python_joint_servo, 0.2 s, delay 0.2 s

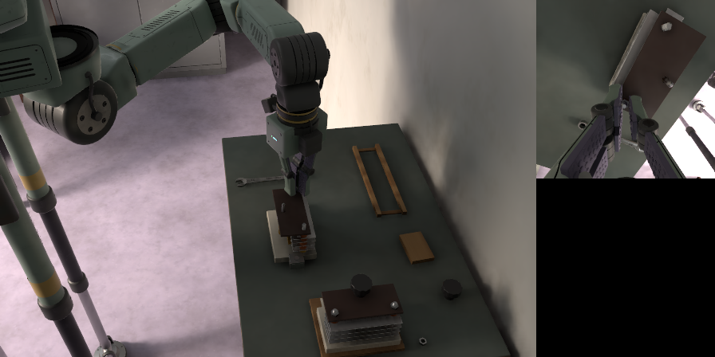R joints -34 95 74 127 76 100 163, 547 -184 869, 0 0 -100, -98 -21 0, 7. Torso joints 584. Base. Camera 259 -808 1528, 26 68 -69, 93 -36 -1
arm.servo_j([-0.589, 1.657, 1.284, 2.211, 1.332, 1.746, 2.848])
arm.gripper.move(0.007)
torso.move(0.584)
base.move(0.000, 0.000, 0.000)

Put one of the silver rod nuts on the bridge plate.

arm.servo_j([-0.607, 1.736, 1.323, 2.206, 1.294, 1.671, 2.112])
arm.gripper.move(0.016)
